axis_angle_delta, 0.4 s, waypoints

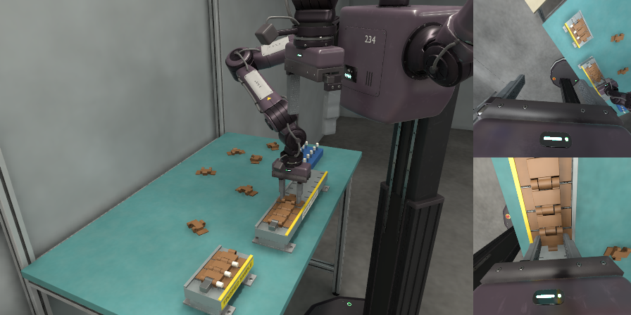R 271 -104 82, 0 0 -100, 68 -74 0, 43. L 438 266 481, 0 0 -100, 0 -100 0, 110. Base. Camera 764 810 684, -30 -86 -41, -94 34 -3

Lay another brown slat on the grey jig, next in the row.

right position: -0.2 0.0 0.0; gripper: 3.0
left position: 0.0 0.0 0.0
base: 0.0 0.0 0.0
